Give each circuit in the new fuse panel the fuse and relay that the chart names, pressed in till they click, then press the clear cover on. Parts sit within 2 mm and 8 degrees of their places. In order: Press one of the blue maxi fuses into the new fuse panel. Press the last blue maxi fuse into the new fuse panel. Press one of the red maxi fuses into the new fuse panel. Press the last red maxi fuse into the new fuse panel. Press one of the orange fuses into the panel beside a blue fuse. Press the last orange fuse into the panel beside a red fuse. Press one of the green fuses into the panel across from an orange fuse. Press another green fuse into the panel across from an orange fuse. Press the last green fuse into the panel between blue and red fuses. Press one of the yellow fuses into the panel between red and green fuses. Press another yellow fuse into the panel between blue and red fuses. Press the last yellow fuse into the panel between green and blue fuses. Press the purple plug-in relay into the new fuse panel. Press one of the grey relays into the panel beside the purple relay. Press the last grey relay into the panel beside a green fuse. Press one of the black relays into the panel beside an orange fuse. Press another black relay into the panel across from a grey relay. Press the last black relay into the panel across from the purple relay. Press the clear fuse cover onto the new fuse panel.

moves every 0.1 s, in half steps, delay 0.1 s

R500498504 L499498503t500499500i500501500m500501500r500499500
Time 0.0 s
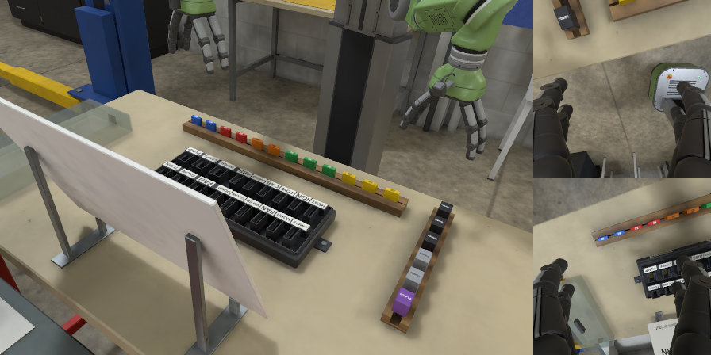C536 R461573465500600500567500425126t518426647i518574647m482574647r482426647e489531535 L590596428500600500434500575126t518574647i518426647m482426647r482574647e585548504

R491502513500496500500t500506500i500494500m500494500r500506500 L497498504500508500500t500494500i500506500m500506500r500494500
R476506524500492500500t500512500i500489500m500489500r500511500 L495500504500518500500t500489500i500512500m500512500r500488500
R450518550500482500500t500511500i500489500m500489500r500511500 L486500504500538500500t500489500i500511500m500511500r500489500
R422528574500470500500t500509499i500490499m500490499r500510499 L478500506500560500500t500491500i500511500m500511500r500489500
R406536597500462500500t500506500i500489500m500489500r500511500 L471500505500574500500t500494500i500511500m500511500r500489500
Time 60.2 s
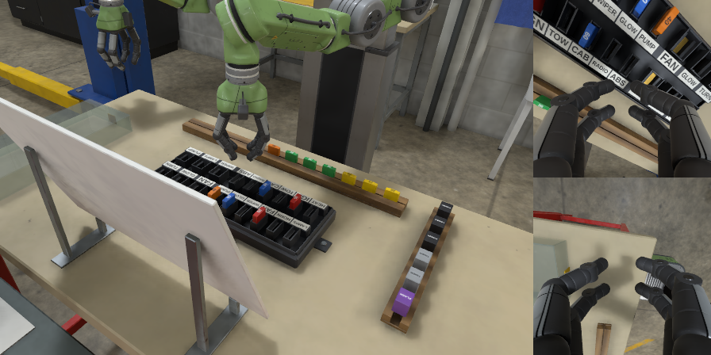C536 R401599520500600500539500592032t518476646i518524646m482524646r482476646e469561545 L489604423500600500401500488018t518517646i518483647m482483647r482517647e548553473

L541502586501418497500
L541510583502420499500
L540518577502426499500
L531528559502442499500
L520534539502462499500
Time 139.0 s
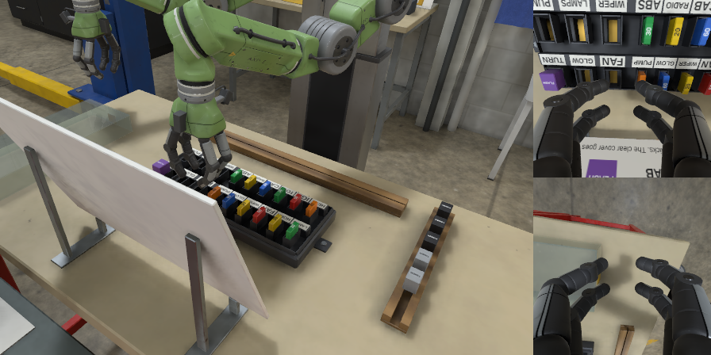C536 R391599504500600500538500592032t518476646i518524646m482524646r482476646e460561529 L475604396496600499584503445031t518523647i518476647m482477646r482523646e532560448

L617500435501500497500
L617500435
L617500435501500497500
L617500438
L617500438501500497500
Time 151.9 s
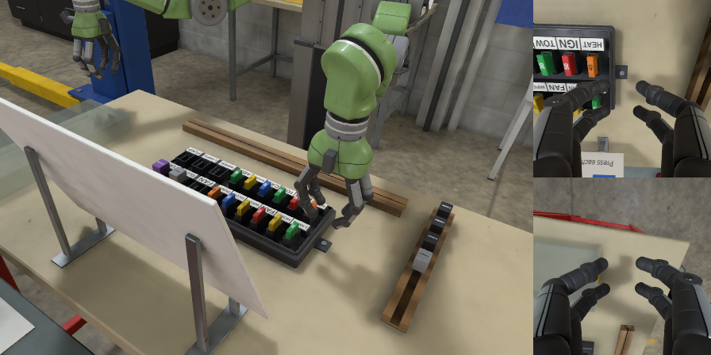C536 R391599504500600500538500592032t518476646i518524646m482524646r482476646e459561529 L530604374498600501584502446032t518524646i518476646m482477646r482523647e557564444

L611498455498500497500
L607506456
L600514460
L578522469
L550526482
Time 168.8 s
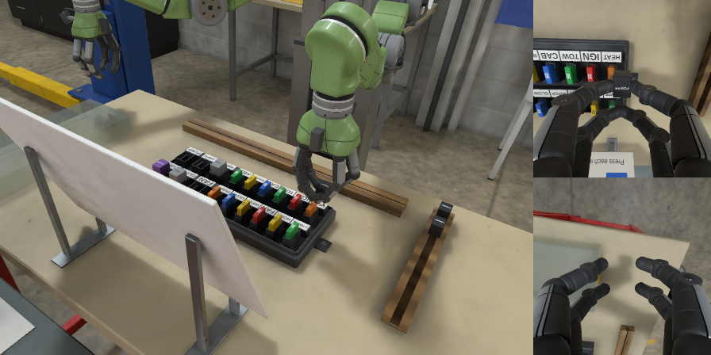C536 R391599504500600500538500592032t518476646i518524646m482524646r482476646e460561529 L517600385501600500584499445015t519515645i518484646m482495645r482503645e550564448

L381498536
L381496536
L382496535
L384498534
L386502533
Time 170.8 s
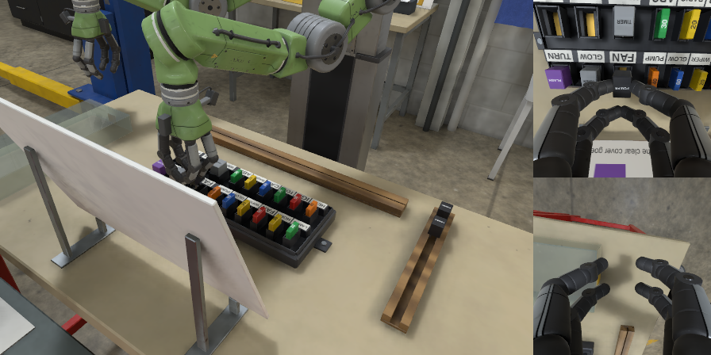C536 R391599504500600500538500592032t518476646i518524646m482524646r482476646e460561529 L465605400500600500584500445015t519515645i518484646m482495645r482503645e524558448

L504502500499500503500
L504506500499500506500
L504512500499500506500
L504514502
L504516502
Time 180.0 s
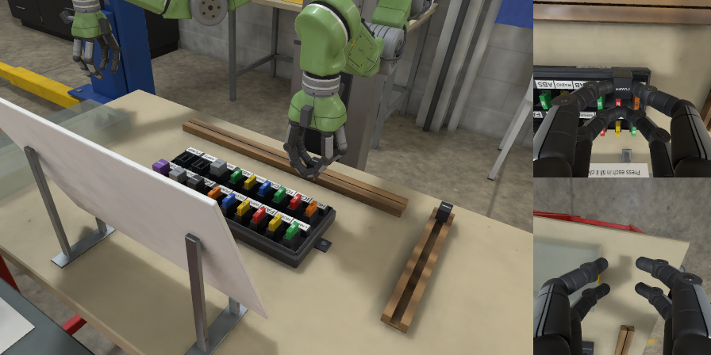C536 R391599504500600500538500592032t518476646i518524646m482524646r482476646e459561529 L515599403501600500584499445015t518515645i518485646m482495645r482503645e554565462

L386500541
L386498541
L386496541
L386498541
L390504539
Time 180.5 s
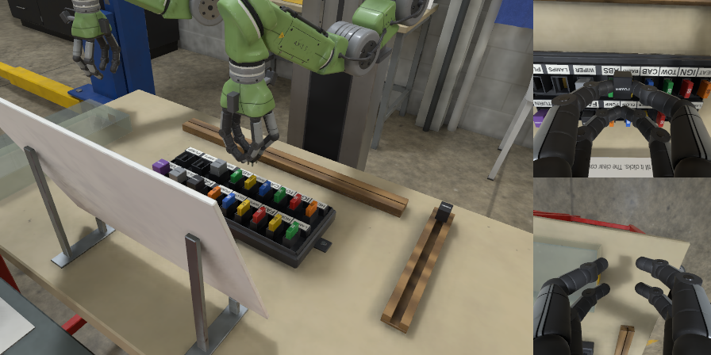C536 R391599504500600500538500592032t518476646i518524646m482524646r482476646e460561529 L488600412501600500584499445015t518515645i518485646m482495645r482503645e542565460

L398508537
L423514528
L452518518
L479518508
L497514502
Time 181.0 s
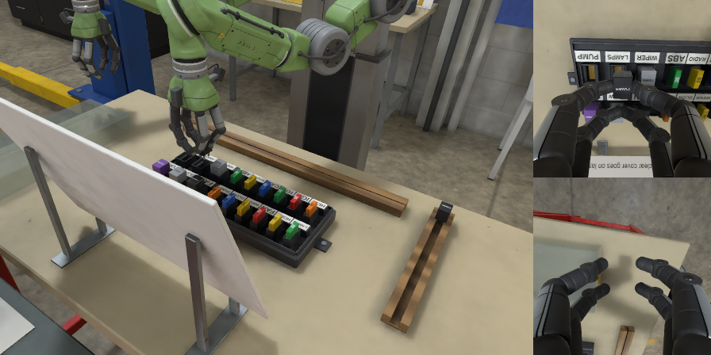C536 R391599504500600500538500592032t518476646i518524646m482524646r482476646e460561529 L465603420501600500584499445015t518515645i518485646m482495645r482503645e528564459

hold
hold
Le504464502
Lt500463476i500552455
L503500501
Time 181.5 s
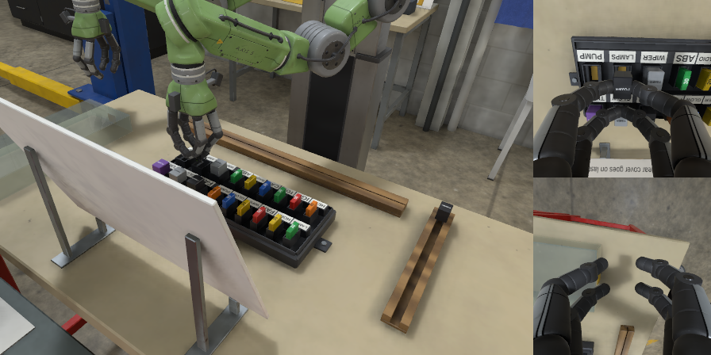C536 R391599504500600500538500592032t518476646i518524646m482524646r482476646e460561529 L464605421500600500584500445015t518515645i518485646m482495645r482503645e528565460

L503506501500498500500
L503512501
L503514501
L503516501501500502500
L503514501
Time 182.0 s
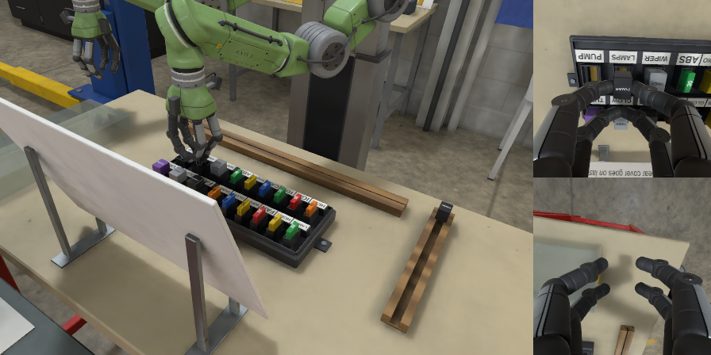C536 R391599504500600500538500592032t518476646i518524646m482524646r482476646e460561529 L464608421500600500584500446015t518515645i518485646m482495645r482503645e528566460

L503514501
L504510502
hold
hold
hold
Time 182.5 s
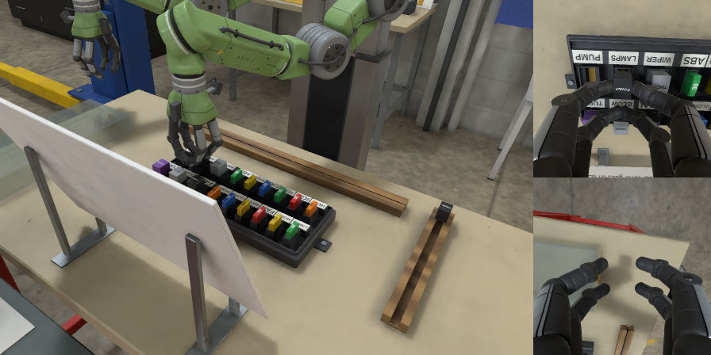C536 R391599504500600500538500592032t518476646i518524646m482524646r482476646e459561529 L464610421500600500584501446015t518515645i518485645m482495645r482503645e528566460

L504510502
L504516502
L504524502
L504530502
L504538502t500462474i500552457
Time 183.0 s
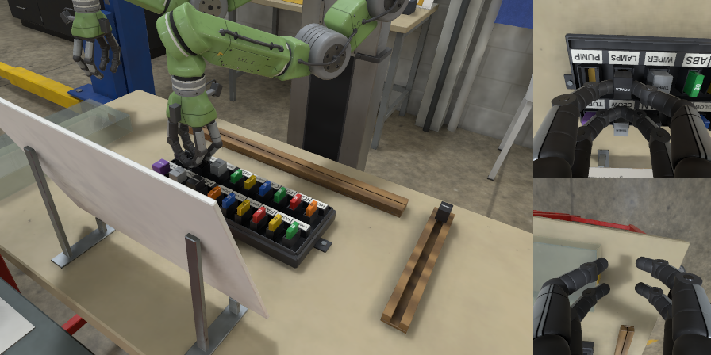C536 R391599504500600500538500592032t518476646i518524646m482524646r482476646e459561529 L464611420499600500584501446015t518515645i518485645m482495645r482503645e528566460

L504544502
L504542500
L506536501
hold
hold
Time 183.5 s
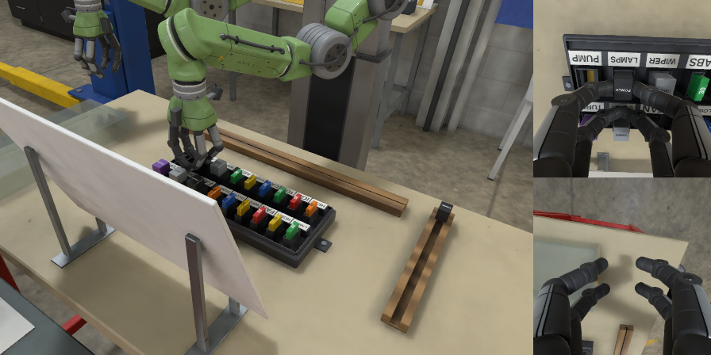C536 R392599505500600500538500592032t518476646i518524646m482524646r482476646e459561529 L464612421499600501584501446014t518516644i518486644m482495645r482503645e528567459

L506520501t500479490i500531484m500530480r500470479
L506506501t500499500i500501501m500501500r500499500
L506504501t500501500i500500501m500499500r500501500
L506502501t500501500i500499500m500499500r500501500
L504496502t500501499i500500499m500499499r500501499
L505488504t500502500i500499499m500499499r500501499
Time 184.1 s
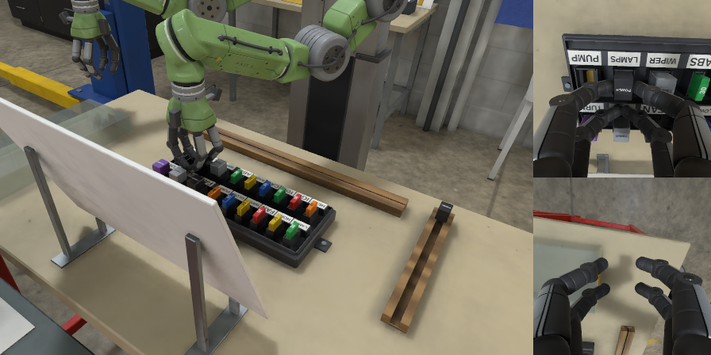C536 R390600504500600500538500592032t518476646i518524646m482524646r482476646e459561529 L464613420500600501584500446020t518519644i518483646m482492646r482506646e529567460

L504478502t500503500i500498500m500498500r500502500
L507468500i500498500m500498500r500502500
L519464497t500504502i500496501m500490501r500509501
L540466491t500504502m500487501r500515501
L572478483t500502502i500497501m500489501
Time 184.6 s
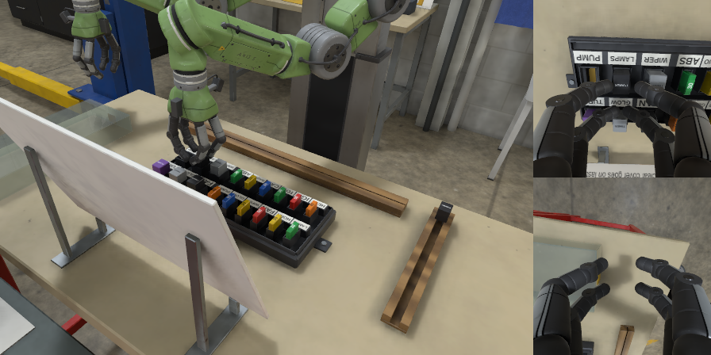C536 R391599504500600500538500592032t518476646i518524646m482524646r482476646e460561529 L466606420499600500584501446028t518523645i518480646m482486646r482512646e530566460

L599490477t500500501i500498501
L618498473t500498501m500497500r500504500
L624500471i500499500
L625500470i500499500
L625502470
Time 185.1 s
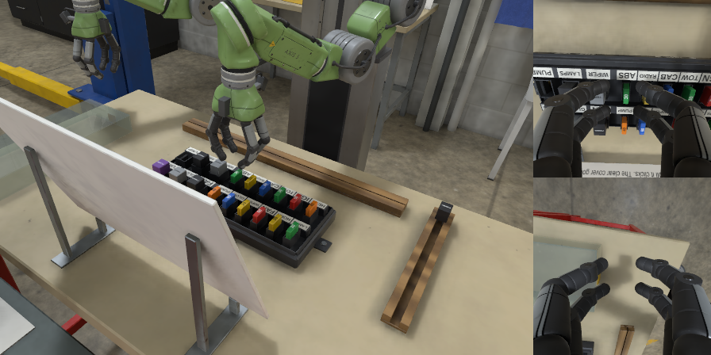C536 R391599504500600500538500592032t518476646i518524646m482524646r482476646e459561529 L493604414498600500584501446030t518523647i518477646m482477646r482523647e548570463

L625502470
L625502470
L625500470
L625500470
L625500470
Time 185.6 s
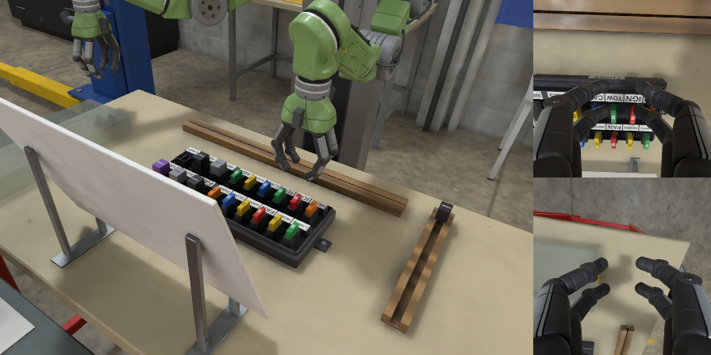C536 R391599504500600500538500592032t518476646i518524646m482524646r482476646e459561529 L524604406498600500584502446030t518523647i518477646m482477646r482524647e562570468

L625502470
L625502470
L625500470
L625500470
L627502472
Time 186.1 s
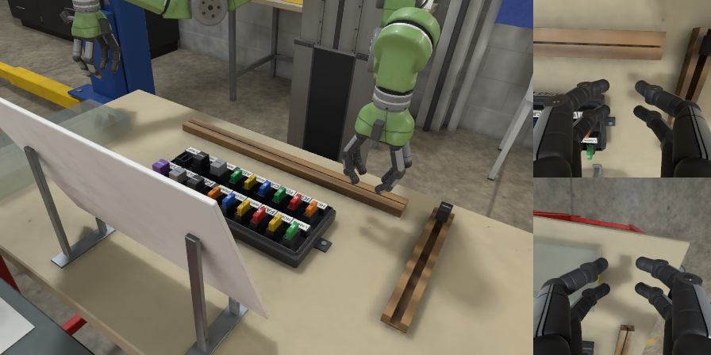C536 R391599504500600500538500592032t518476646i518524646m482524646r482476646e459561529 L552604399498600500584502446030t518523647i518477646m482477646r482524647e569568469

L622508472
L613514473
L587522480
L558526487498500497500
L530526495
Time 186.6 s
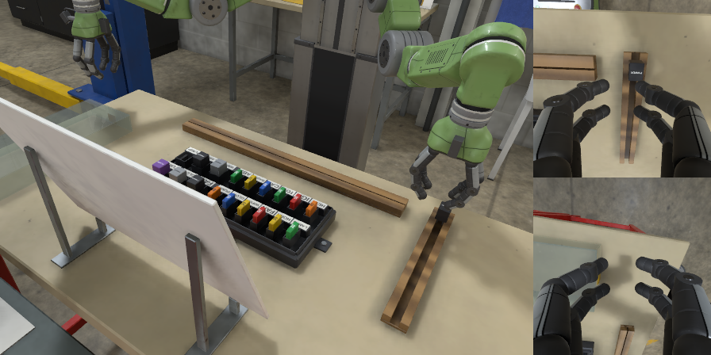C536 R391599504500600500538500592032t518476646i518524646m482524646r482476646e459561529 L582608392499600501584501446030t518523647i518477646m482477646r482524647e575569464

L512518500
L501510502
hold
L501500502
hold
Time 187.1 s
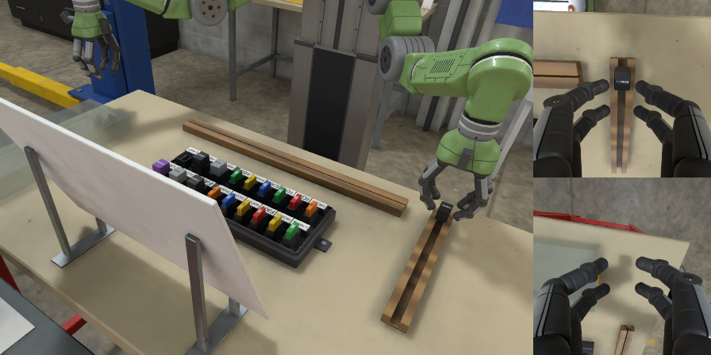C536 R391599504500600500538500592032t518476646i518524646m482524646r482476646e459561529 L584611391500600500584500446030t518523647i518477646m482477646r482524647e575571464

hold
hold
L499500503
hold
L499500503
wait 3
L501512502
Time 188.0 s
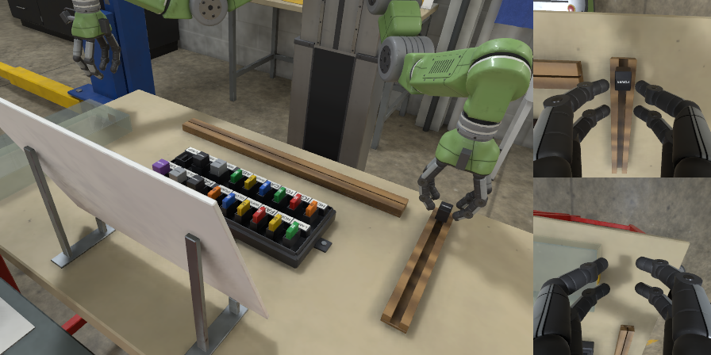C536 R391599504500600500538500592032t518476646i518524646m482524646r482476646e459561529 L584611391500600500584500446030t518523647i518477646m482477646r482524647e575571465

L503524501t500496500i500503500m500502500r500497500
L503526501t500494500i500505500m500505500r500495500
L503518501t500494500r500495500
Lt500494500i500505500m500505500r500495500
L499502503t500494500i500505500m500505500r500495500
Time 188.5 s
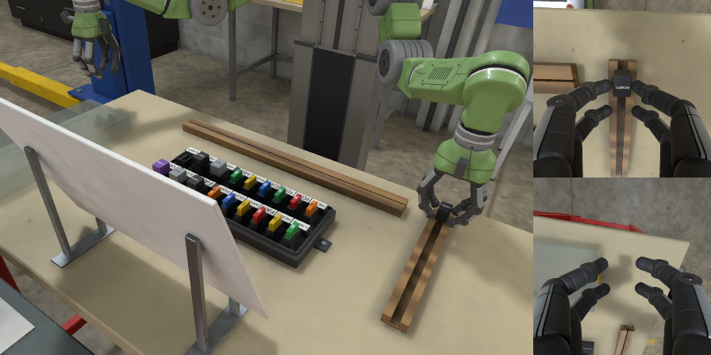C536 R391599504500600500538500592032t518476646i518524646m482524646r482476646e459561529 L584616391500600500584500446021t518518647i518480647m482481646r482520647e575573465

Lt501499499i500499500m500505500r500494500
Lm500505500r500494500
Li500500499m500505500r500494500
Lm500505500r500494500
Lm500505500r500494500
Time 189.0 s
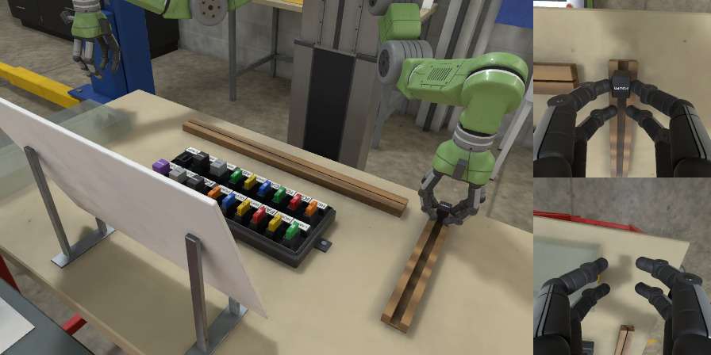C536 R391599504500600500538500592032t518476646i518524646m482524646r482476646e459561529 L584616391500600500584500446021t519516647i518480647m482488647r482512647e575573465

Lm500505500r500494500
Lm500505500
Lt500492497i500511496m500511495r500488494
Lt500476488i500534482m500532478r500467477
Lt500463476i500549464m500546458r500453456
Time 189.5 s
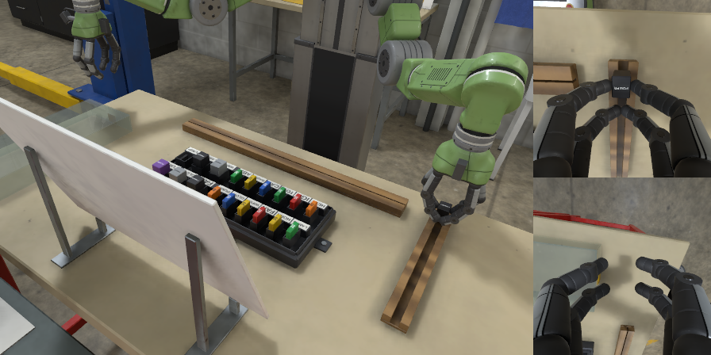C536 R391599504500600500538500592032t518476646i518524646m482524646r482476646e459561529 L584616391500600500584500446018t519515646i518482646m482494646r482505647e575573465

Lt500461472i500552458m500548451r500451449
L501496502m500548452r500451450
L501488502t499462473m500547454
L501478502
L501462502r500452451
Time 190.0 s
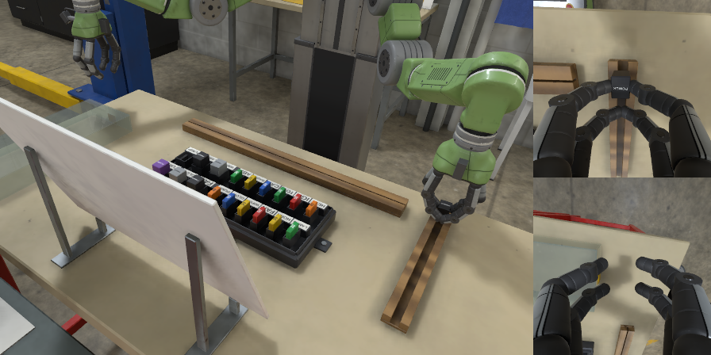C536 R391599504500600500538500592032t518476646i518524646m482524646r482476646e459561529 L584616391500600500584500446015t519513645i518483645m482495645r482504645e575573465

L498450501
L484444505
L465446513
L435456520
L407468526
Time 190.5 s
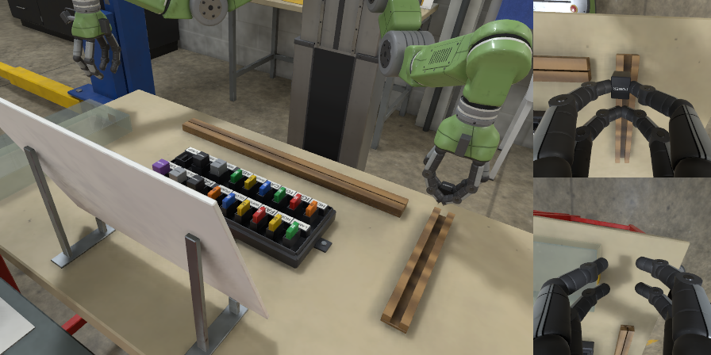C536 R391599504500600500538500592032t518476646i518524646m482524646r482476646e459561529 L581604392500600499584500446015t518513645i518483645m482495645r482504645e574567465

L390484532
L382494535
L381500536
L381500533
L381498533
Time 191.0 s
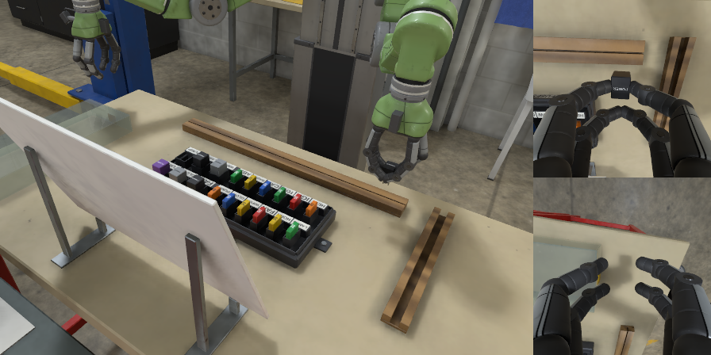C536 R391599504500600500538500592032t518476646i518524646m482524646r482476646e459561529 L550600401501600499584499446015t518513645i518483645m482495645r482504645e567565470

L382498535
L382500535
L381500533
L381500533
L381498533
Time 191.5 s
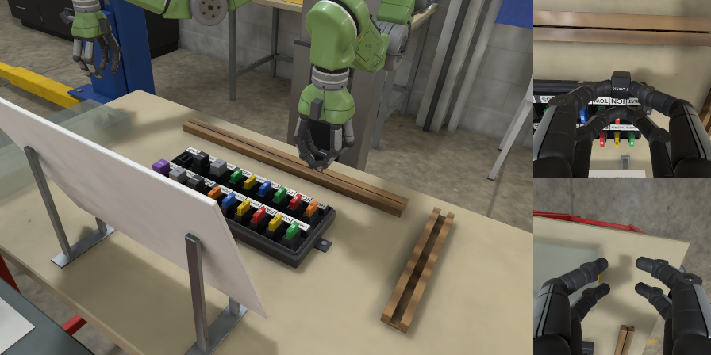C536 R391599504500600500538500592032t518476646i518524646m482524646r482476646e459561529 L523600408501600500584499446015t518513645i518483645m482495645r482504645e561565469

L382498535
L382498535
L381500536
L379498534
L381498533
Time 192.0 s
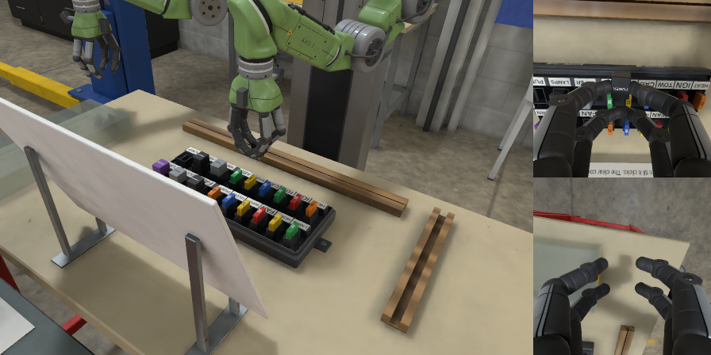C536 R391599504500600500538500592032t518476646i518524646m482524646r482476646e460561529 L489600418501600500584499446015t518513645i518483645m482495645r482504645e542564463

L383498532t501463474i499552458
L386502533i499552458
L393508530i499552458
L420514523i499552458
L450518515i499552458
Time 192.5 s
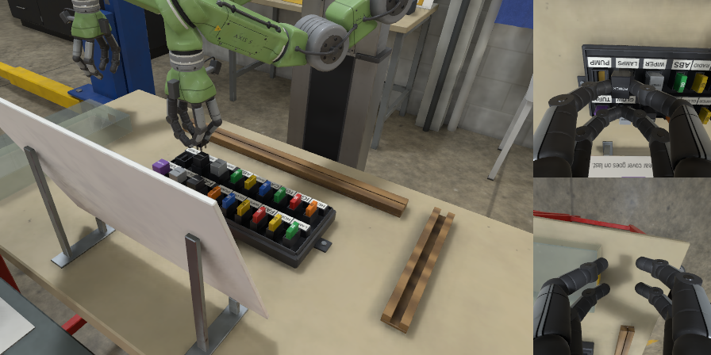C536 R391599504500600500538500592032t518476646i518524646m482524646r482476646e460561529 L462601425502600500584499446015t519513645i518483645m482495645r482504645e525562461

L478518507i499552458
L495514503i499552458
Li499552458
Li499552458
Li499552458
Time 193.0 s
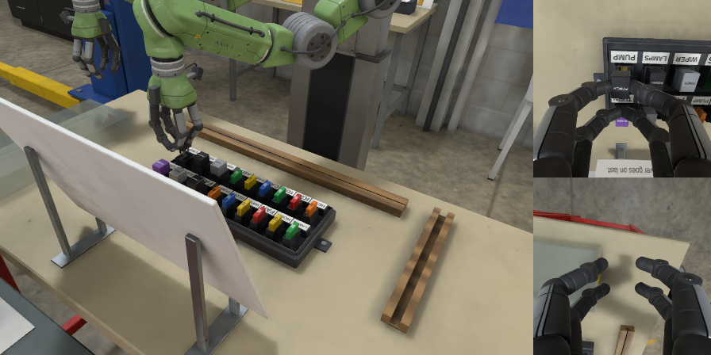C536 R391599504500600500538500592032t518476646i518524646m482524646r482476646e460561529 L454605427501600500584500446015t519513645i518483645m482495645r482504645e521561461

Li499552458
Li499552458
Li499552458
L504498500i499552458
L506498498i499552458
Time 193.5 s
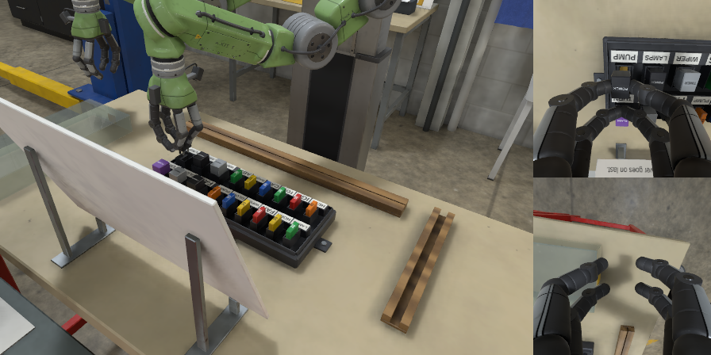C536 R391599504500600500538500592032t518476646i518524646m482524646r482476646e460561529 L454605427500600500584500446015t519513645i518483645m482495645r482504645e521562461

Li499552458e503466501
Li499552458
Li499552458
Li499552458
L504502500501502502500
L505508497506502506500
L505514497507502507500
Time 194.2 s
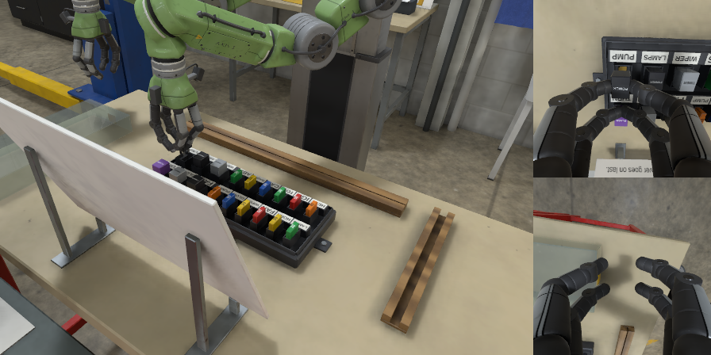C536 R391599504500600500538500592032t518476646i518524646m482524646r482476646e460561529 L455605427500600500584500446015t519513645i518483645m482495645r482504645e522562461

L504516500
L506516501
L503514501
L503510501
hold
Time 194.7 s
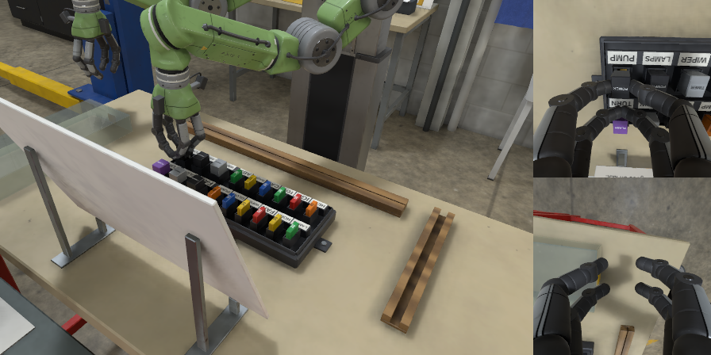C536 R391599504500600500538500592032t518476646i518524646m482524646r482476646e460561529 L455609426497600503583505445015t519513645i518483645m482495645r482504645e523564460

L504506502
hold
hold
L503510501
L503516501
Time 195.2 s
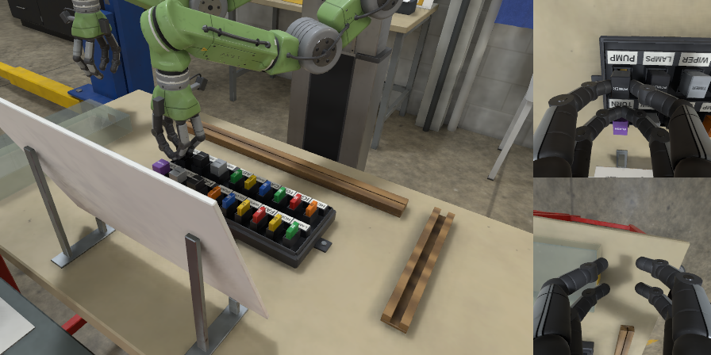C536 R391599504500600500538500592032t518476646i518524646m482524646r482476646e460561529 L455610426497600503583505445015t519513645i518483645m482495645r482504645e523564460

L504524502
L504530502
L504538502
L504544502
L504542502
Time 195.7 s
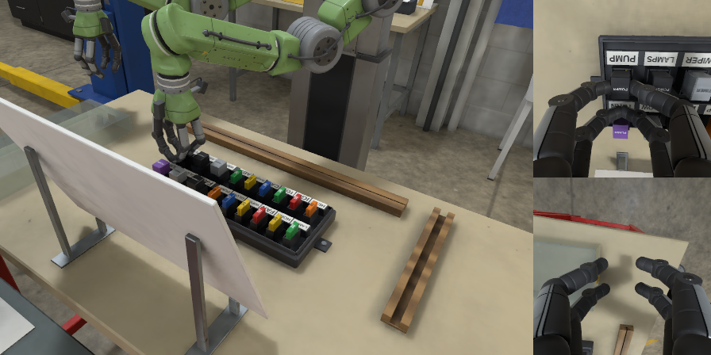C536 R392599504500600500538500592032t518476646i518524646m482524646r482476646e459561529 L455612426496600503583505445014t519513644i518483644m482495645r482504645e523564460

Li500551461
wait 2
R495500489500494500500 L504520502t499479490i500531485m500529481r500470480
R492502477500486500500 L504506502t500501500i500501501m500501500r500499500
R487500461500474500500e485482484 L503502501i500500501m500499500r500501500e506508506
R486500448500464500500 L503502501t500501500i500499500r500501500e505504504
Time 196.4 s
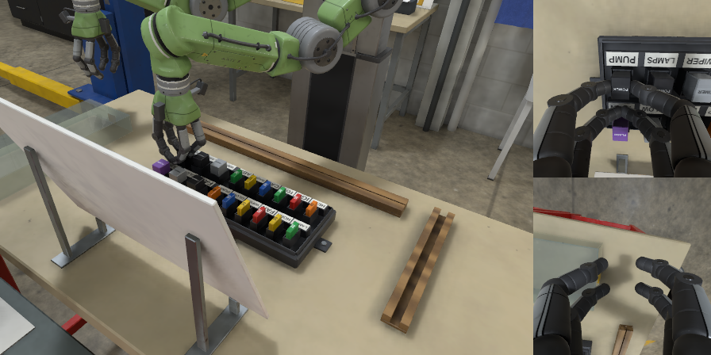C536 R390599501500600500532500595032t518476646i518524646m482524646r482476646e458560528 L455612426497600504583505445018t519516644i518482645m482494646r482505646e523564460

R486496440500458500500 L504496502t500501499i500499499m500499499r500501499
R489494438500456500500 L507490503i500499499m500499499r500501499
R488496437498454501500 L507478503t500506501i500495501m500491501r500508500
R485498436498454501500 L507466500t500506502i500495501m500489501r500511500
R485498436498454501500 L518448495500496500500t500508502i500492501m500486501r500515501
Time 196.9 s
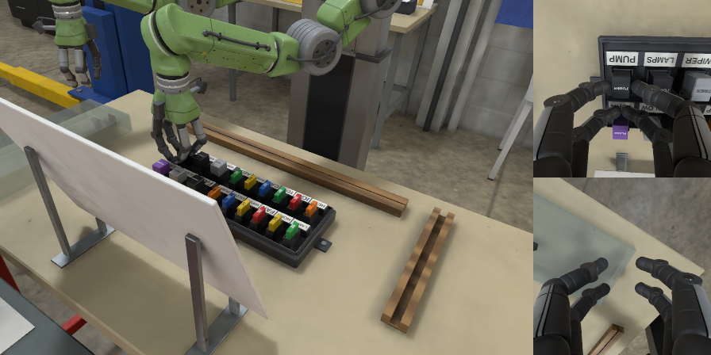C536 R386599487501600501498499600032t518476646i518524646m482524646r482476646e452556521 L455611426497600503583505445024t519518644i518479645m482490645r482509646e524564461

R485498436498454501500 L537438488500490500500i500496501
R485498436498454501500 L569444478500482500500t499501501i500499501r500507501
R485498436497454502500 L596458468502476499500i500502501
R487496435497454502500 L615476460502470499500m500499500r500502500
R485496436498456501500 L621490459501468497500i500502500
